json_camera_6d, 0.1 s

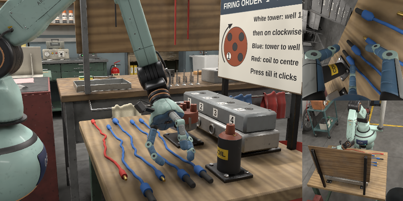R 66 128 703, 25 80 -54, -22 59 77, 72, tips 0 -44 146, 38 22 146, -38 22 146. Base. Camera 326, -1 -98 -21
{"arm": {"position": [0.066, 0.128, 0.703], "rotation": [-0.944, 0.075, -0.320, -0.216, 0.594, 0.775], "gripper": 0.072, "thumb": [0.000, -0.044, 0.146], "index": [0.038, 0.022, 0.146], "middle": [-0.038, 0.022, 0.146]}, "base": [0.000, 0.000, 0.000]}

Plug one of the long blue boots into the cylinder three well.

{"arm": {"position": [0.067, 0.134, 0.702], "rotation": [-0.946, 0.074, -0.316, -0.213, 0.594, 0.776], "gripper": 0.067, "thumb": [0.000, -0.038, 0.146], "index": [0.033, 0.019, 0.146], "middle": [-0.033, 0.019, 0.146]}, "base": [0.000, 0.000, 0.000]}
